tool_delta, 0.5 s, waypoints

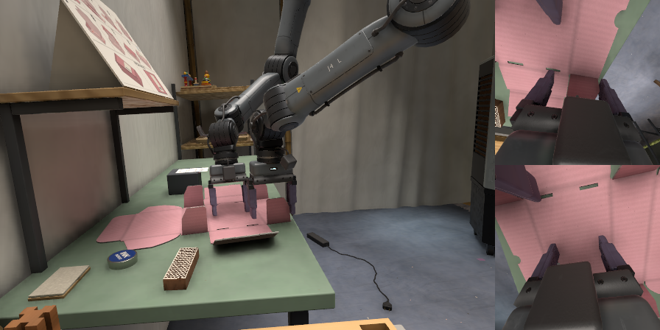R -59 251 762, 5 97 -25, -98 0 -19, 78. L 48 233 684, 0 100 0, 98 0 19, 86. Base. Camera 268, -1 17 99, 100 6 0

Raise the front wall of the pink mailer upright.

R498500507500501500500 L499471467500500500499 B500500500
